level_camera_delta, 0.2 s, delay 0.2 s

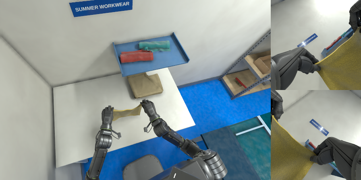R 92 839 344, -34 64 69, -29 -77 57, 1, tips 15 31 105, 19 45 106, 3 45 106, -11 38 102, -24 40 92. L -101 838 302, 4 64 77, -3 77 -64, 0, tips 12 -35 105, 19 -44 106, 3 -45 105, -11 -38 102, -23 -40 92. Base. Camera 1214, 5 88 47, 100 -6 0

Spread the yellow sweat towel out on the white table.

R500500501500500500499t501527487i497484493m501490495r500500500 L501500501t503473487i497517493m501506497r500500500l500500500 B500500500
